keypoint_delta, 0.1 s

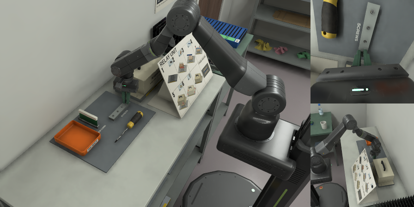R -96 900 992, -1 100 -7, -98 1 21, 8. Base. Camera 934, 4 68 74, 100 -5 0

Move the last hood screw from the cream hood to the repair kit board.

R500500500511500498489500502 B500500500
